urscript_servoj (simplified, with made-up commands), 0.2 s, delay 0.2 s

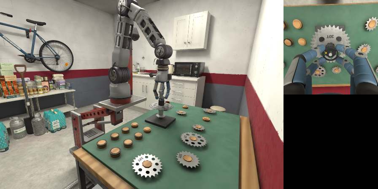R joints 2 8 134 0 39 -92, 653 -13 167, 0 0 -100, 0 100 0, 25, tips 19 -21 146, 18 20 146, -18 21 146, -18 -21 146. Torso joints 391. Camera 994 -657 359, -59 77 -24, 80 61 1
servoj([0.0390, 0.1320, 2.3308, 0.0046, 0.6744, -1.6103])
rq_move(204)
set_thumb([0.019, -0.021, 0.146])
set_index([0.018, 0.020, 0.146])
set_middle([-0.018, 0.021, 0.146])
set_ring([-0.018, -0.021, 0.146])
set_torso([0.391])

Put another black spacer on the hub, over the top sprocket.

servoj([0.0380, 0.1667, 2.3522, 0.0049, 0.6175, -1.6098])
rq_move(211)
set_thumb([0.019, -0.019, 0.146])
set_index([0.018, 0.019, 0.146])
set_middle([-0.018, 0.019, 0.146])
set_ring([-0.018, -0.019, 0.146])
